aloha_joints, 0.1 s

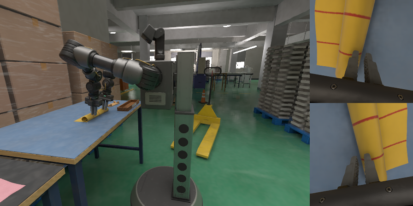R joints 107 14 -114 107 -60 -2 92, 527 -77 847, 20 12 -97, 98 -1 20, 13. L joints 111 10 -121 106 -52 1 93, 528 61 847, 19 -12 -97, -98 2 -20, 13. Torso joints 632. Base. Camera -108 933 1156, 20 -95 -23, -98 -20 -1
[1.937, 0.166, -2.110, 1.847, -0.916, 0.019, 1.629, 0.12, 1.864, 0.244, -1.990, 1.867, -1.049, -0.031, 1.609, 0.12, 0.632, 0.000, 0.000, 0.000]

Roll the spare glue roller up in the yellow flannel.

[1.925, 0.152, -2.117, 1.715, -0.913, 0.085, 1.536, 0.12, 1.855, 0.234, -1.997, 1.736, -1.041, 0.025, 1.504, 0.12, 0.631, 0.000, 0.000, 0.000]
